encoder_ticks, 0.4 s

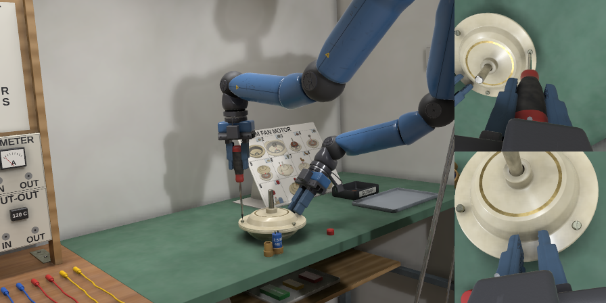R joints 4 2 74 43 -62 -80, 507 -112 64, 34 58 -74, 86 -51 0, 20. L joints -20 37 60 0 -97 125, 615 22 216, 0 0 -100, 96 26 0, 30. Torso joints 838. Base. Camera -80 1169 438, 53 -84 -14, -85 -53 -6
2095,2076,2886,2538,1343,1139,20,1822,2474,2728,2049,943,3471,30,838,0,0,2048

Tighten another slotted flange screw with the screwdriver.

2092,2080,2874,2539,1350,1137,20,1822,2484,2693,2049,965,3114,0,838,0,0,2048
